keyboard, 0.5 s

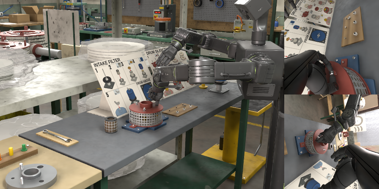R 108 383 1814, -52 84 15, -27 0 -96, 72, tips 13 -3 104, 18 82 105, 4 81 105, -11 82 102, -23 82 89. L 69 530 1634, -19 98 -2, 6 -1 -100, 2, tips 13 -29 90, 17 -52 91, 5 -36 55, -8 -34 51, -18 -33 46. Base. Camera 614, 0 28 96, 100 -1 0

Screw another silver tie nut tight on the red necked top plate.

R> x1 L> d2 s1 q48 x1 thumb 2 -2 -1 index -2 0 0 middle 0 0 5 ring 0 0 4 little -1 0 4
